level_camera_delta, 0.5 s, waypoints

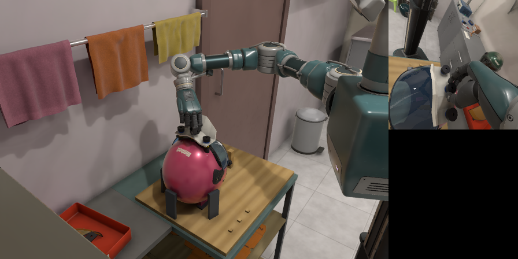R -3 544 958, 0 100 0, 31 0 -95, 19, tips 15 31 124, 24 65 126, 7 65 125, -10 40 63, -21 40 57. Base. Camera 1639, 0 50 87, 100 0 0

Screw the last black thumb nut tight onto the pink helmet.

R502501499499624501485t501506498i499495498m500495498r500500496l500501497 B500500500
